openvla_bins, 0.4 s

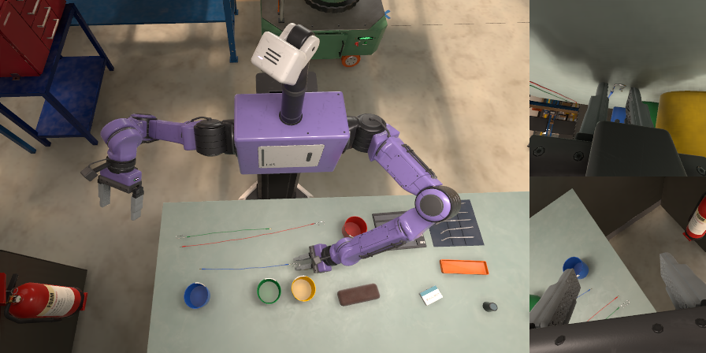R -400 87 845, -21 89 41, -92 -32 22, 94. L 128 330 1154, -74 36 57, 13 91 -40, 24. Base. Camera 1208, 0 -40 -91

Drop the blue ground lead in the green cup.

128 128 128 128 128 128 255 128 128 127 128 128 128 65 128 128 128
